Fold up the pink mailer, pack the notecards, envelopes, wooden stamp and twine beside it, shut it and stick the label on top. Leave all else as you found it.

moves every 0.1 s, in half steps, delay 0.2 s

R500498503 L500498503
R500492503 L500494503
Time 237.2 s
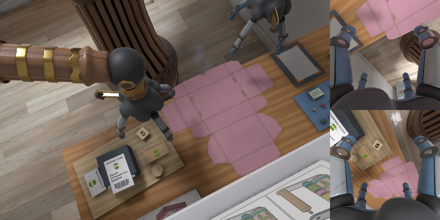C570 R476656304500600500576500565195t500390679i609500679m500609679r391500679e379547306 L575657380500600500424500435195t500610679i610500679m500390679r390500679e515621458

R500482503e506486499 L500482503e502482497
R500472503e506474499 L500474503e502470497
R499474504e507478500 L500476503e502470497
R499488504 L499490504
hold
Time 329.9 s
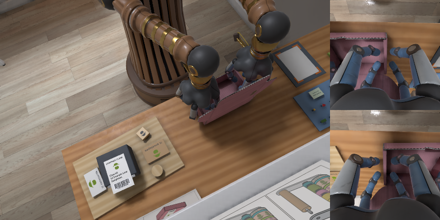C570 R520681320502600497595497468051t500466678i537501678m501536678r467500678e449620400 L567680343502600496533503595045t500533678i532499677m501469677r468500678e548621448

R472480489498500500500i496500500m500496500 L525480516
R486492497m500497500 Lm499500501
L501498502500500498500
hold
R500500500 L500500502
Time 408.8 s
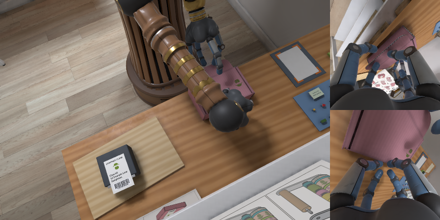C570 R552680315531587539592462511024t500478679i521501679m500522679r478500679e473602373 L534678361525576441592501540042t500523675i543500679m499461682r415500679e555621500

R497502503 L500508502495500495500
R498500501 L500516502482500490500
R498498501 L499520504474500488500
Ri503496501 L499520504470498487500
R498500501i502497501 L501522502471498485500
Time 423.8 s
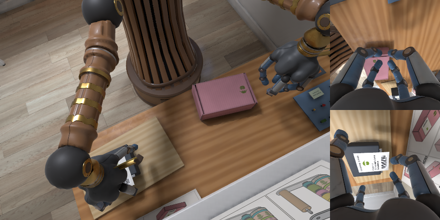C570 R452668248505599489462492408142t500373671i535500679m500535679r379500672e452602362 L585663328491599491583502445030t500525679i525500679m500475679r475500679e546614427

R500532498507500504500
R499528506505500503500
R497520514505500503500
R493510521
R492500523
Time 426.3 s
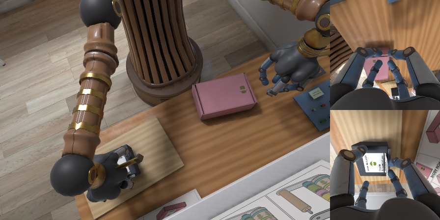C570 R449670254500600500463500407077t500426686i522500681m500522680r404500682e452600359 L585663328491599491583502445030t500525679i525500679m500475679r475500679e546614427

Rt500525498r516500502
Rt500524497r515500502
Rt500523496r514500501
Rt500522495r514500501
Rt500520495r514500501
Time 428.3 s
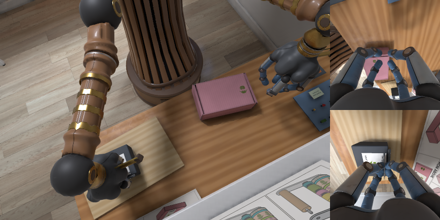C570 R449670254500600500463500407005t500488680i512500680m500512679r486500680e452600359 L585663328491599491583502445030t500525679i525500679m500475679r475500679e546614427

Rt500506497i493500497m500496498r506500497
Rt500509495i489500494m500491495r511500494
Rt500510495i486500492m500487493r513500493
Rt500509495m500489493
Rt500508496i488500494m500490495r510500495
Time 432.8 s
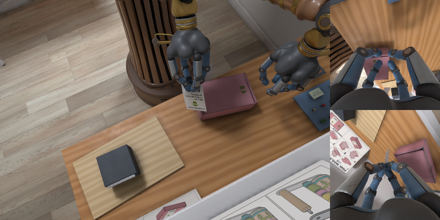C570 R515649325509576436592518534002t500490679i511500679m500511678r489500678e428625428 L585663328491599491583502445030t500525679i525500679m500475679r475500679e546613426

R565520544463466526500
R563522544462466528500t500507496r513502493
R558522541465468527500
R535514527480480516500
R510502509
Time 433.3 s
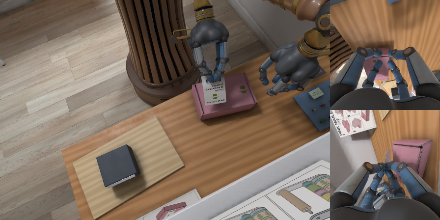C570 R534655336515554417568555549002t500490679i511500679m500511678r489501678e426624431 L585663328491599491583502445030t500525679i525500679m500475679r475500679e546613426

L498498501
hold
hold
hold
R498500501498500500500
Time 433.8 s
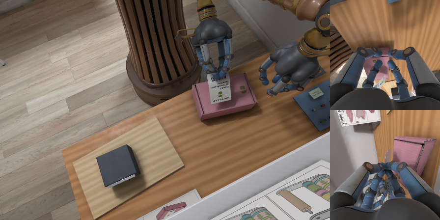C570 R537656338517550415562561549002t500490679i511500679m500511678r489501678e426624431 L585663328491599491583502445030t500525679i525500679m500475679r475500679e546613426

R496500501
hold
hold
hold
R509514498 L475500494503500497500
R518530494 L449504488505500495500
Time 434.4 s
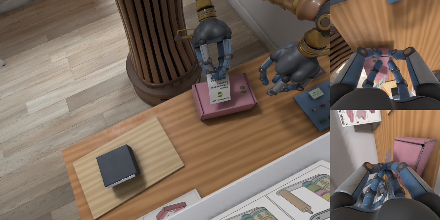C570 R536656337517550415562561548002t500490679i511500679m500511678r489501678e426624431 L585663328491599491583502445030t500525679i525500679m500475679r475500679e546613426

R518538494 L438504483506500493500
R513538497 L438504483506500493500
R505536503 L438504485505500495500e475494486
R500532508 L442504486505500495500
R497530514496500499500 L440504486505500495500
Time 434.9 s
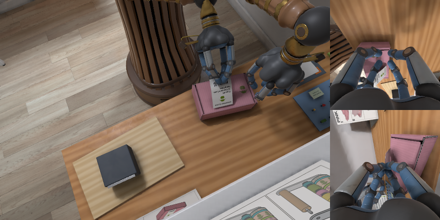C570 R540664336517549415562561548002t500490679i511500679m500511678r489501678e429625429 L574664325496600495583501445030t500525679i525500679m500475679r475500679e543613425

R496530516494500499500 L446504487505500495500
R496528516492498498500i488498494r513502492 L465500492503500497500
R497526514492498498500
R497516512
R499504506498500500500
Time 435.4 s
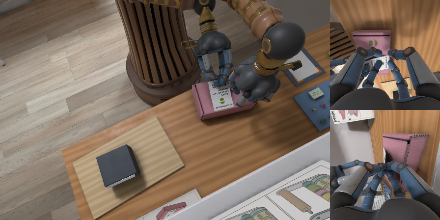C570 R540672339518546413563563546002t500490679i511500679m500511678r489501678e429625430 L560666322500600500583500445030t500525679i525500679m500475679r475500679e537612422

hold
hold
L473508500
L449518498
R500498502 L439522496
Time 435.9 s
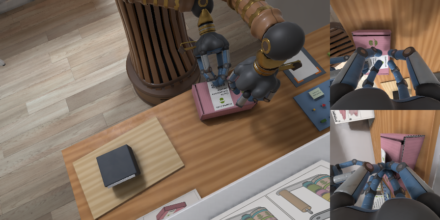C570 R540674340518544412563564545002t500490679i511500679m500511678r489501678e428625430 L560666322500600500583500445030t500525679i525500679m500475679r475500679e537612422

L441520496
L451526499
L465530500
L481528502
L493526502
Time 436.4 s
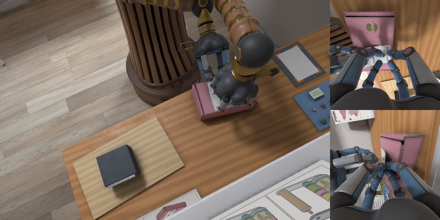C570 R540674340518544412563563545002t500490679i511500679m500511678r489501678e428625430 L546672320500600500583500445030t500525679i525500679m500475679r475500679e534612424

L499522504
L501518504
L501516504
Li502499502
Lm501496502
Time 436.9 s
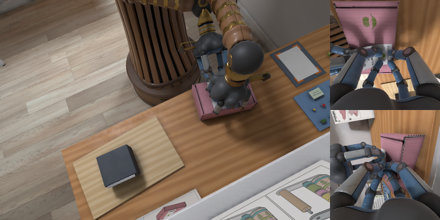C570 R540674340518544412563564545002t500490679i511500679m500511678r489501678e428624430 L544678320500600500583500445027t500524679i523500677m499478678r475500679e533612424

Rt501506497i488499493
Li503499502
Lt500502501i504499502m502495502
Lm502495503r499502501
Li505499503m502494503
Rt501505497i490499494m500491495r510501494
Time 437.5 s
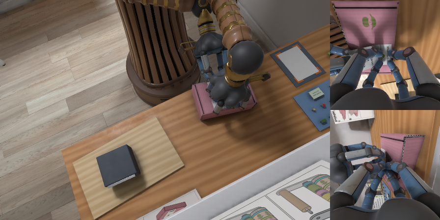C570 R540674340518544412563564545002t500489679i511500679m500511678r489501678e428625430 L544678320500600499584499445027t500524678i523500678m499477678r476499678e534612424

Rt500502499i497500498m500497498r503500498 Lt500503501i506499503
Rt500499500i501500500m500501500r499500500 Lm502493503r498502501
Rt500499500i501500500m500501500r499500500 Lt500503502
Rt500498500i502500500m500502500r498500500 Li507499503
Rt500497500i503500500r498500500 Lt500503502m502492504r498502502
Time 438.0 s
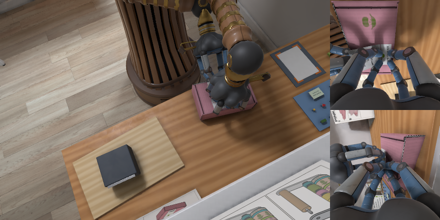C570 R540674340518544412563564545005t500488680i512501679m500513678r487501679e428625430 L544678320500600499583499445027t500524678i523500678m500477678r476499678e533612424

Rt500493500i507499500m500506500r495500500 Lr498502502
Ri508499500m499508500 Lt500504502i508500503
Rt500496499i507498499m499508500 Lm501491504r497502502
Ri506497500 Lm501491503r496502501
Rm500500501 Lr496501501
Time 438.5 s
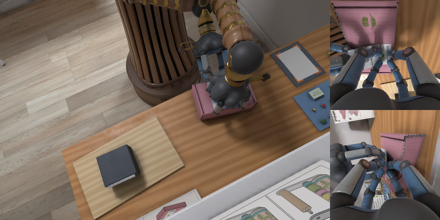C570 R540674340518544412563563545019t500481680i518502679m500520678r483501679e428625430 L544678320500600499584499445028t500524679i524500679m500477679r477500679e533612424

Ri502497500m500497500r499499500 Lt500504501
Rm500496500 Lm502491503
Ri501497501
Ri500497501 Lt500504502
Lr496500502
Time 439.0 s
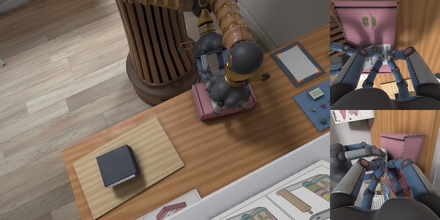C570 R540674340518544412563563545020t500481679i521501678m500520679r481500679e428625430 L544678320500600499584500445030t500525679i525499679m500475679r476501679e533612424

Ri500498501 Lr496499502
R496496509i499499500
R495494519i498501500
R493496529e488500499 Li505501502m501494503
R489496536i499501500 Lm501495503r496498501
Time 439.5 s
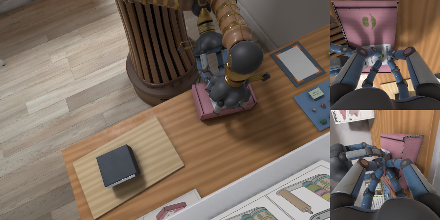C570 R539674341518544412563563545019t500481679i520498679m500519679r481500679e428625430 L544678320500600499584499445032t500525679i526500679m501473679r476501679e533612424

R486496540
R485500538500502500500 Lm500497502
R482516533508502502500t500501500 Li502500501
R478530524516500504500
R480542516521500505500 Lt500503501i501500501m500498501
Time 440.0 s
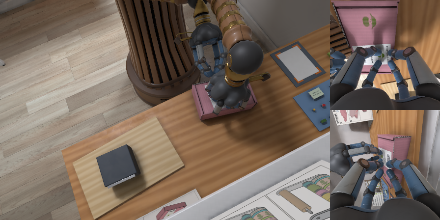C570 R536674351518545412563563545019t500481679i519499679m500519679r481500679e423624432 L543678320500600499583500445033t500525679i528500680m501473680r474500679e533612424

R484546506523500506500 Lr499499501
R492544498521500505500 Lt500502501i500500501m499499501
R499540494518500504500
R503526488512500503500 Li499499500m499500501r500499501
R503510486
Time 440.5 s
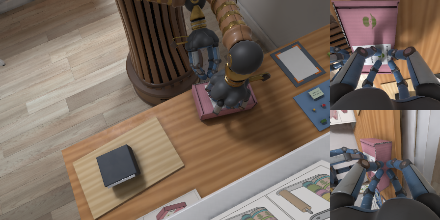C570 R532686353516561422561556556018t500482679i519500679m500519679r481500679e421624433 L543678320500600499583500445033t500526679i527501680m501473680r474500679e533612424

Lt500501501i499499499m499500500
R500498498 Li498499499m499501499
Rt500499501 Lr501499500
Lt500501501i499500500
R500500500t500498501 Lt500504501i502500500m500498500r498500501
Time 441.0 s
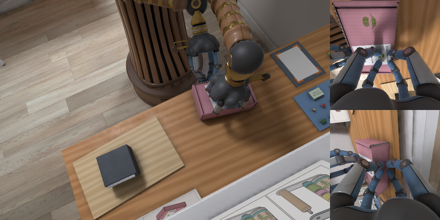C570 R532688351515564425560555558017t500482678i519500679m500519679r481500679e423624432 L544678320500600499583499445032t500525679i526500679m500474680r474499679e534612424

L499510514t500511501i508500500m500493500r491500501
L497508522t500514500i509500499m500491499r488501500
Rt500497501 L497508528t500514501i507500500m500493500r487499500
L497508530t500510501m500496500r489498500
L496506532
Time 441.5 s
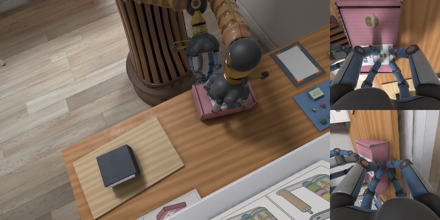C570 R532689351515564425560554558017t500482678i519500679m500519679r481500679e423624432 L543678322500600499583499445047t500534678i532500679m500468679r468501678e534613426

L496506532t500497499i495500498m500505498r505499499
Rt500497502 L495506530t500486495i484500492m500517492r520500493
L495506530t500475489i470500483m500531483r535501484
Rt500497502 L495504528t500472485i465500477m500535477r538501477
R499498506 L494498525t500509505i517500508m500483508r486500507
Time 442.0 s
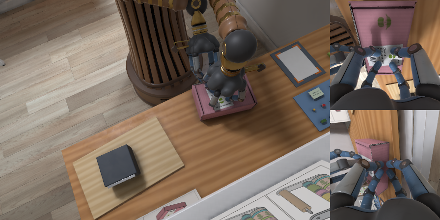C570 R532689351515564425560554558019t500481679i519500679m500519679r481500679e423624432 L542679329501600499583499445035t500531676i524500674m500476674r473499675e534617433

R492492523t500499500 L496488516i525499513
R483486537502500500500t500501499 L498480508
R462474528506500501500t500502499 L497484512
R442464511512500503500t500502499 L495494519r497500501
R431458498514500501500 L496504516
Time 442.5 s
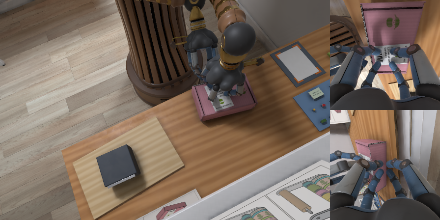C570 R530686356515565426560554559020t500480680i519500679m500519679r481500679e421624433 L541677334500600499583500445048t500534678i533500678m500467679r467500678e535618437

R430456493514500503500 L498514508
R432454492514500503500 L500518502e492498498
R433452486514502503500 L501516502
R440448477516502504500 L500512502
R451446472518500504500 Lt500501501
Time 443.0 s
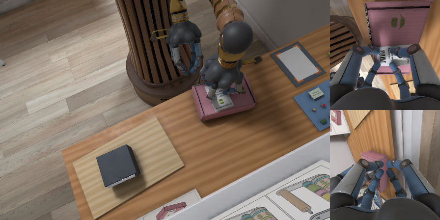C570 R511675355514575435559546566018t500481679i519500679m500519679r481500679e407621441 L540679336500600499584500445049t500534678i534500679m500465679r466499678e534619440

R472464479513500505500 Lr498501501
R492488492
Lt500502502
Lr497502502
hold
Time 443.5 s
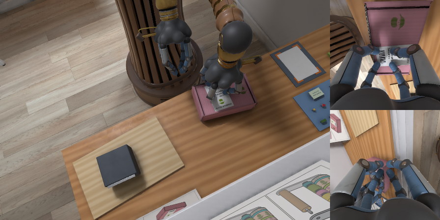C570 R502666351512581443558541571018t500481679i519500679m500519679r481500679e404620443 L540679336500600499584499445049t500533678i534500679m500465679r467499678e534619440

Lt500503502
Lt500504502r496502502
R502500500
Lr496503502
Lt500505502
Lr495503502
hold
R492484490504500501500 L501500502
R474456469514500503500 L501478502t500505502r494502502
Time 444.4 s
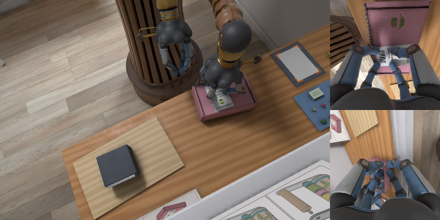C570 R503666351512581443558541571018t500481679i519500679m500519679r481500679e405620442 L540679336501600498584499445049t500534679i535500679m500465679r467500678e534619440

R463438456522500503500 L510456502
R462430452526500504500 L521444505500500502500t500499499r501499499
R470446464519500505500 L544448513495500503500t500497499r503498499
R487472487 L572462517491500504500t500497499r504498499
R498492500 L589472521491502504500t500498499
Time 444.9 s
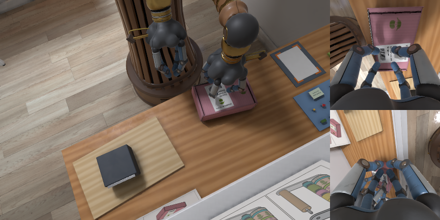C570 R496655343510589455557532576018t500481679i519500679m500519679r481500679e412622438 L543671336500600499583499445054t500538680i535500679m500465679r462502680e534619439

R501498502 L593476524490502506500
L593474522488500505500
L594474520489500504500
L594476520489500504500
L592476520489500504500
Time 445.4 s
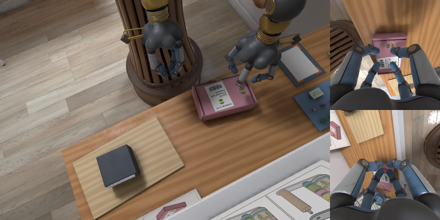C570 R494652341509590458556530577018t500481679i519500679m500519679r481500679e415623436 L565662340495599489583498444050t500535679i535500679m500465679r465500679e541620444

L591474522489500504500
L591474522489500504500
L570480517491500502500e511496488
L533490508496500501500e502498490
R498500501502500500500 L503496503498500500500e499500496
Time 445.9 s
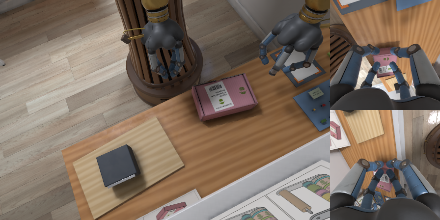C570 R494652341509590458556530577018t500481679i519500679m500519679r481500679e415623436 L591656345491597479583496444050t500535679i535500679m500465679r465500679e546620445

hold
hold
Rt500494500i506500500m500506500r494500500 Lt500505500i505500500m500495500r495500500
Rt500489500i511500500m500511500r489500500
R500498502t500485500i515500500m500515500r485500500 Lm500496500
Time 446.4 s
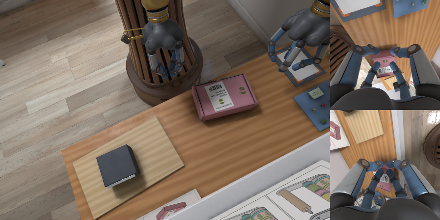C570 R494652341509591459556530577018t500481679i519500679m500519679r481500679e415623436 L595654346490597477583495444050t500535679i535500679m500465679r465500679e547620444

hold
hold
hold
hold
hold
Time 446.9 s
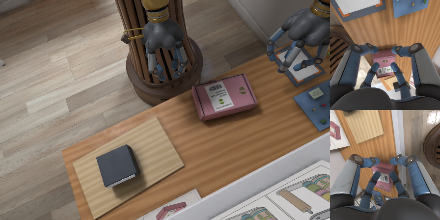C570 R494652341509591459556530577049t500465679i534500679m500534678r466500679e415623436 L595654346491597477583495444060t500540679i539500679m500460679r461500679e547620444

hold
hold
hold
hold
hold
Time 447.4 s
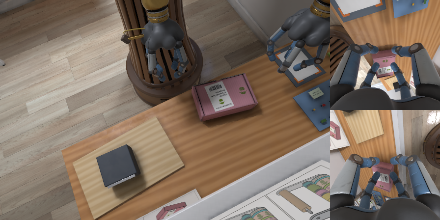C570 R494652341509591459556530577050t500465679i535500679m500535679r465500679e415623436 L595654346491597477583495444060t500540679i539500679m500460679r461500679e547620444

hold
hold
hold
hold
hold
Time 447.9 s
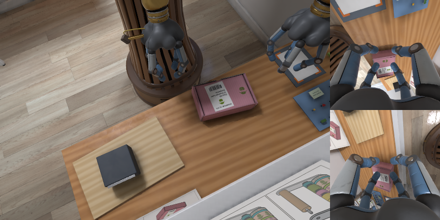C570 R494652341509591459556530577050t500465679i535500679m500535679r465500679e415623436 L595654346491597477583495444060t500540679i539500679m500460679r461500679e547620444

done
